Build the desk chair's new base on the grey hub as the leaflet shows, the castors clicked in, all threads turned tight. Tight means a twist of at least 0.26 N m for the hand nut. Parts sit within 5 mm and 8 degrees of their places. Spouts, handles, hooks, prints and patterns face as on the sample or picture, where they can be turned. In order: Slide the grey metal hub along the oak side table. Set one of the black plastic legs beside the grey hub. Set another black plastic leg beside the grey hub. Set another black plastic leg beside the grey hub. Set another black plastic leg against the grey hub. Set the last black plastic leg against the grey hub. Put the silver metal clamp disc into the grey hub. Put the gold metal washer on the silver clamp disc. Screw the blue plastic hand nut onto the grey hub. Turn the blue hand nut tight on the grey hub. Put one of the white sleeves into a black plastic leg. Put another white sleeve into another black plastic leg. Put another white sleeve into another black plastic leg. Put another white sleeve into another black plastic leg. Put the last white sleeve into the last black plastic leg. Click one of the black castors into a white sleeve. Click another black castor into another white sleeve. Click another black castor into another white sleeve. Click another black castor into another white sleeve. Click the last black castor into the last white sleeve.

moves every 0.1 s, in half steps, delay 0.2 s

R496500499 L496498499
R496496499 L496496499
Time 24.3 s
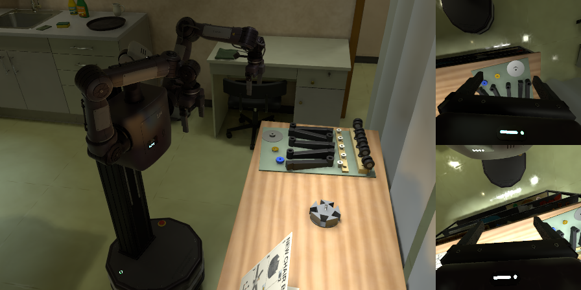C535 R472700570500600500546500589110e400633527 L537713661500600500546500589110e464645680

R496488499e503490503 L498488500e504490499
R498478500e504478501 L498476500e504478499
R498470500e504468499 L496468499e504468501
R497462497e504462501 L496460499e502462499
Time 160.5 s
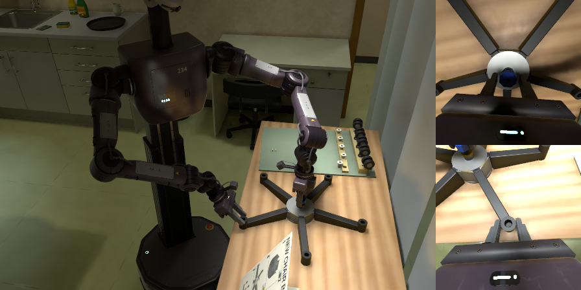C535 R516774513563577487479500402033e406688496 L572766527501600500544500590047e569675598

L498498501500500500460
L498498501
hold
hold
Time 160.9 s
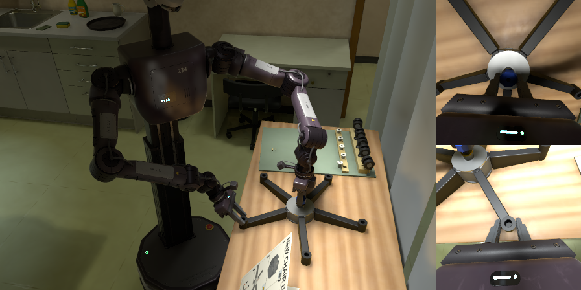C535 R516774513563577487479500402033e406688496 L572766527501600500544500590035e569675598

hold
hold
L498500501
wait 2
L498500501500544500500e502490492
L498500501500588500500
L498500501500602500500
L498500501500604500500
L498500501500604500500
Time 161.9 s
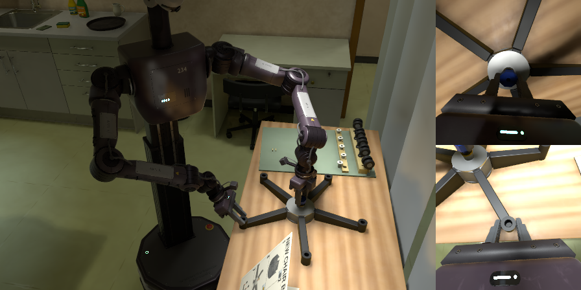C535 R516774513563577487479500402033e406688496 L571766527500600499582500557035e570673598

L498500501500602500500
L497500503500604498500e502484490
L497500503500604498500
L500500502500604498500
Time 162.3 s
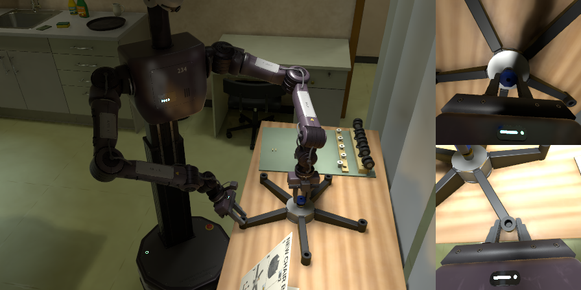C535 R516774513563577487479500402033e406688496 L571766527499600499598500481035e571670597

L500500502500604498500
L500500502500602498500
L500500502500602498500
L500500502500604498500e500484484
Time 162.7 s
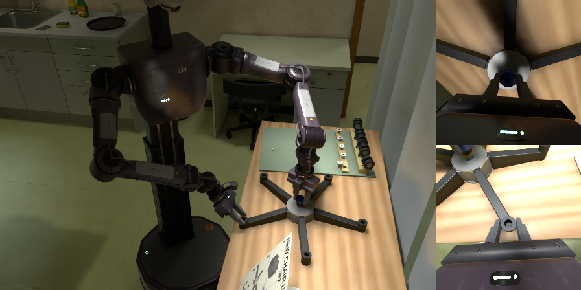C535 R516774513563577487479500402033e406688496 L571766527499600500557501418035e571668596

L500500502500604498500
L500500502499604498500
L500500500499604498500
L500500500499604498500
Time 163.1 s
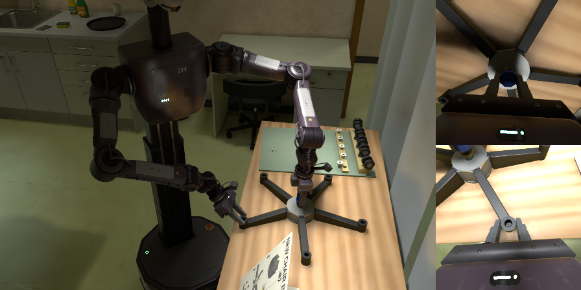C535 R516774513563577487479500402033e406688496 L571766528499600501482501402035e571664594

L498500500499602498500
L498500500499604498500e500482485
L498500500499604498500
L498502500498604500500
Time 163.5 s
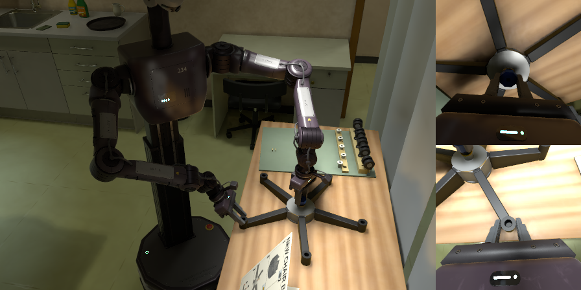C535 R516774513563577487479500402033e406688496 L571766528500600501418501443035e571661592

L498502500498604500500
L496500499498604500500
L496500499498604500500
L496500499498604500500e498480485
